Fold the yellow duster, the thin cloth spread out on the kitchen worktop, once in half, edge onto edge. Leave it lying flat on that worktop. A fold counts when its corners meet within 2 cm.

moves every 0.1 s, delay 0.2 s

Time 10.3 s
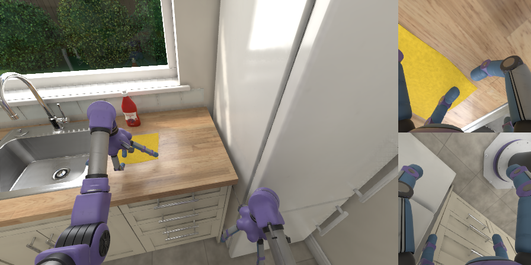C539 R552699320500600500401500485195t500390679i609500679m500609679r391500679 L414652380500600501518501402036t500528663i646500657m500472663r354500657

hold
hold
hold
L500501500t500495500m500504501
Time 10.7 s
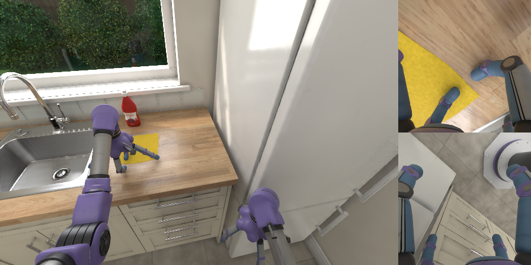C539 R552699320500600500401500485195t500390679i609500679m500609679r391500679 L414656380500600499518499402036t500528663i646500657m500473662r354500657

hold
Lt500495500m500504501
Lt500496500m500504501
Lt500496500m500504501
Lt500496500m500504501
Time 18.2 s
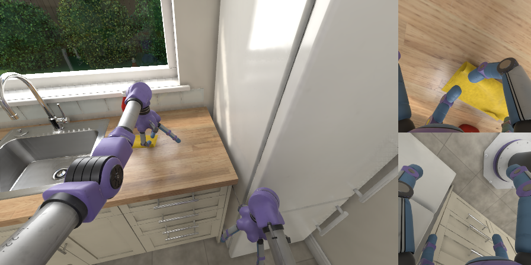C539 R552699320500600500401500485195t500390679i609500679m500609679r391500679 L437651413501600501486501401026t500522663i646500658m500477663r354500657

L500508500
hold
Lt500501501
hold
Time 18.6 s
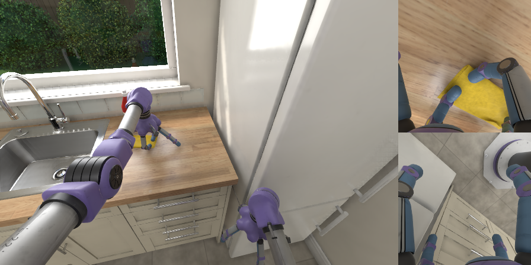C539 R552699320500600500401500485195t500390679i609500679m500609679r391500679 L437655413501600501486501401025t500522662i646500658m500478662r354500657

Lm500499501
hold
L500498500
L500493499
L498481498502500500500t500501501
L495471495504499499500
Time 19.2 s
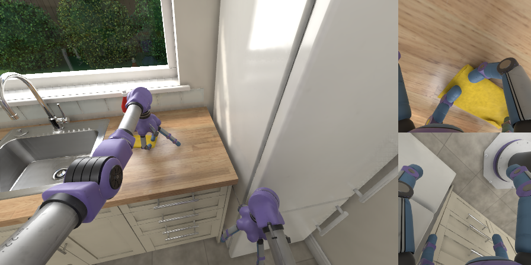C539 R552699320500600500401500485195t500390679i609500679m500609679r391500679 L437654413501600501486501401026t500523663i646500658m500477663r354500657

L486467490505498499500
L476468486505498500500
L469469484504497500500
L466469483504496500500
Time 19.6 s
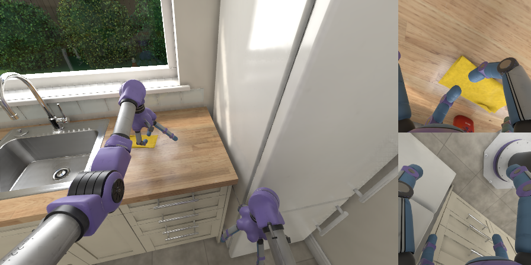C539 R552699320500600500401500485195t500390679i609500679m500609679r391500679 L432641410501600509488509401027t500523663i646500658m500477663r354500657

L465470483504496499500
L463470482504496499500
L462471481504496500500
L462470481504496500500
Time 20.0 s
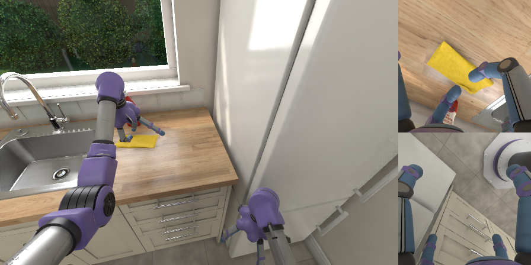C539 R552699320500600500401500485195t500390679i609500679m500609679r391500679 L419630403502599515493515401027t500523663i646500658m500477663r354500657

L462471481504496500500
L464472483504496500500
L477482489
hold
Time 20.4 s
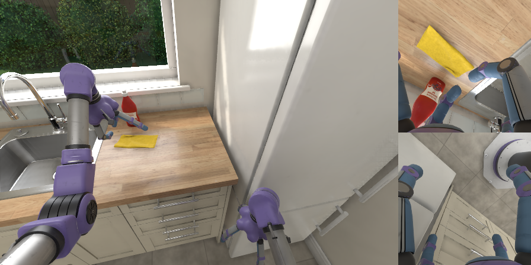C539 R552699320500600500401500485195t500390679i609500679m500609679r391500679 L403617395500597523499523403027t500523663i646500658m500477663r354500657

hold
hold
L513515509497500500500
L526531519495501500500
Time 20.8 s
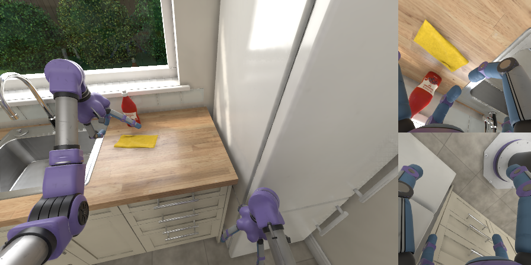C539 R552699320500600500401500485195t500390679i609500679m500609679r391500679 L399614394500597524500524403027t500523663i646500658m500477663r354500657

L533538523494501500500
L532537522494501501500
L531539521494501501500
L529540522494501500500
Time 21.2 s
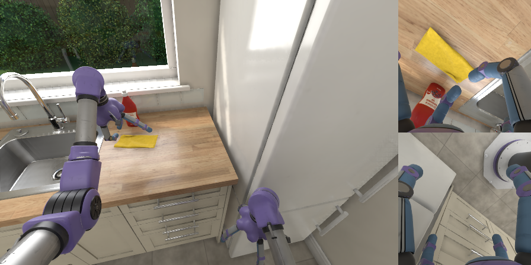C539 R552699320500600500401500485195t500390679i609500679m500609679r391500679 L410626401501599516500516401027t500523663i646500658m500477663r354500657

L521540519495501500500
L513538517496501500500
L506534513497500500500
L502528509498500500500
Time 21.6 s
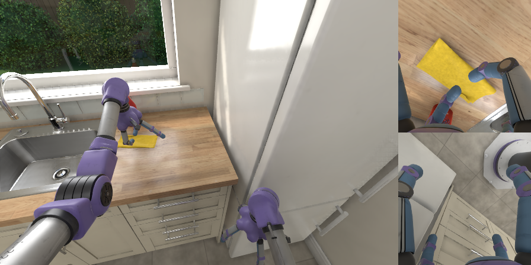C539 R552699320500600500401500485195t500390679i609500679m500609679r391500679 L420643409501600506498506400027t500523663i646500658m500477663r354500657

L501518506
L500509505
L500504505
L500503505
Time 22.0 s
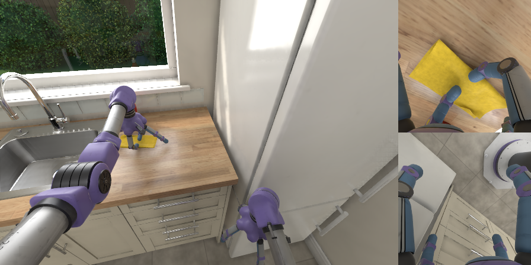C539 R552699320500600500401500485195t500390679i609500679m500609679r391500679 L421653412501600502498502400027t500523663i646500658m500477663r354500657

L500502506
L500502506
L500502505
L500505501
